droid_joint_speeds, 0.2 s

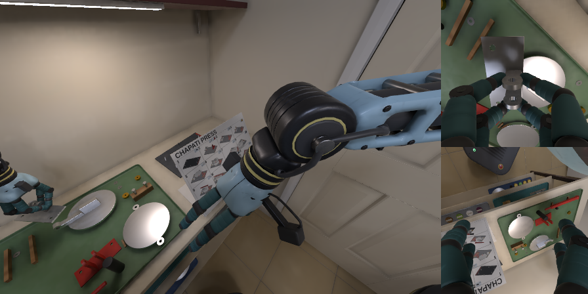R joints 143 45 -105 137 -45 59 144, 264 -27 1157, 1 39 -92, -48 81 34, 112, tips 19 -66 131, 19 66 131, -19 66 131, -19 -66 131. L joints 91 78 -96 73 -88 86 -16, 453 552 975, -2 0 -100, 98 -18 -2, 15, tips 19 13 130, 19 -18 131, -19 -5 130, -19 4 130. Torso joints 733. Base. Head -7 41. Camera 138 -11 1442, 75 -9 -66, -12 -99 0

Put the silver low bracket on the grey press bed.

[-0.03, 0.07, -0.04, 0.00, -0.02, 0.03, -0.07, 0.00, 0.000, 0.000, 0.000, 0.000, 0.000, 0.000, 0.000, 0.000, 0.000, 0.000, 0.000, 0.000, 0.00, -0.04, 0.00, 0.00, -0.01, 0.02, 0.04, 1.00, -0.004, 0.005, 0.005, 0.005, 0.000, -0.005, 0.000, 0.000, 0.000, 0.000, 0.000, 0.000, 0.000, 0.020, -0.010, -0.13, 0.00, 0.00]
